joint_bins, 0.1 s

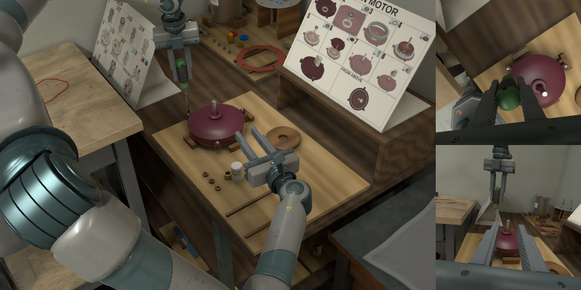R joints 28 23 -44 88 -59 42 -85, 600 62 201, 16 99 0, 99 -16 -1, 34. L joints 89 59 -102 100 -95 77 107, 601 404 212, 3 3 -100, 91 -42 1, 33. Torso joints 841. Base. Camera 50 -782 1055, 36 66 -66, 84 -54 -8

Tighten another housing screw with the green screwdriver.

128 128 128 128 128 128 128 67 127 128 128 128 127 127 129 1 128 128 128 128
